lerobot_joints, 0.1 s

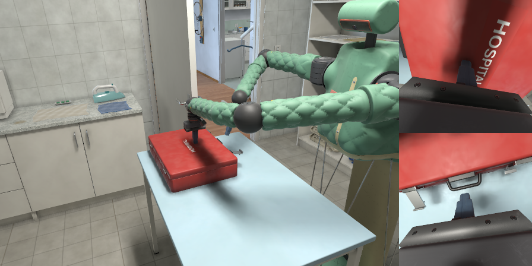R joints 91 86 -112 138 -123 62 51, 535 -402 132, 35 5 -93, 17 -99 1, 0. L joints 85 -11 -100 68 88 -79 -1, 724 -381 118, 1 0 -100, 99 17 1, 0. Torso joints 726. Base. Camera 957 1034 808, -16 -90 -41, -98 20 -4
{"right_j1.pos": 91.0, "right_j2.pos": 85.6, "right_j3.pos": -112.3, "right_j4.pos": 138.0, "right_j5.pos": -123.4, "right_j6.pos": 62.0, "right_j7.pos": 51.0, "right_grip.pos": 0, "left_j1.pos": 84.7, "left_j2.pos": -11.4, "left_j3.pos": -99.9, "left_j4.pos": 67.5, "left_j5.pos": 88.0, "left_j6.pos": -79.4, "left_j7.pos": -0.8, "left_grip.pos": 0, "t1.pos": 725.9, "forward.pos": 0.0, "left.pos": 0.0, "turn_left.pos": 0.0}

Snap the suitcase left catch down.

{"right_j1.pos": 94.7, "right_j2.pos": 81.6, "right_j3.pos": -116.2, "right_j4.pos": 140.5, "right_j5.pos": -125.2, "right_j6.pos": 63.9, "right_j7.pos": 57.4, "right_grip.pos": 0, "left_j1.pos": 84.0, "left_j2.pos": -11.4, "left_j3.pos": -100.3, "left_j4.pos": 67.3, "left_j5.pos": 87.8, "left_j6.pos": -78.9, "left_j7.pos": -1.0, "left_grip.pos": 0, "t1.pos": 722.8, "forward.pos": 0.1, "left.pos": 0.0, "turn_left.pos": 0.0}
